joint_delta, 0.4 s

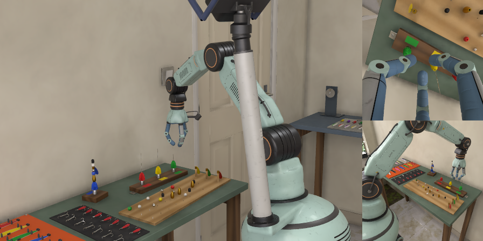R joints 18 31 80 3 61 -110, 529 -177 169, 0 1 -100, 0 100 1, 24, tips 0 -20 147, 17 10 147, -17 10 146. Torso joints 265. Base. Camera -676 1250 679, 62 -75 -22, -77 -63 -2

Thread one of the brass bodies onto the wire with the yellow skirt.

R480437750506316506501i500500500m500500500 B500500500
